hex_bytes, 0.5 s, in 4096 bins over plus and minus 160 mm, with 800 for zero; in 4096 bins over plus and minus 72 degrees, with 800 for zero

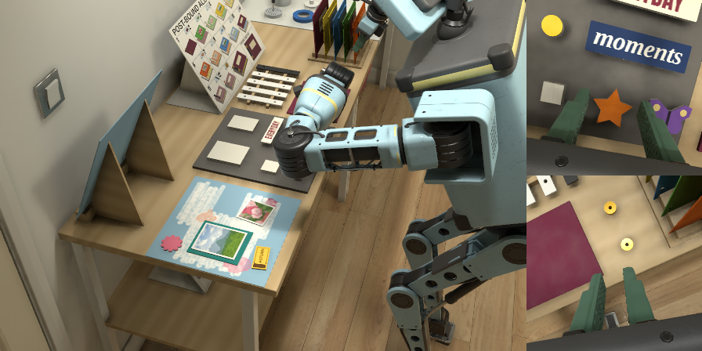R 290 999 1744, -31 93 20, 52 -1 85, 20. L 129 1100 1429, -28 96 10, 32 -1 95, 51. Base. Camera 1144, -1 66 75, 100 1 0

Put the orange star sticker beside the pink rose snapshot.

800800800800800800D077FE7F885D800800800AD7800800800
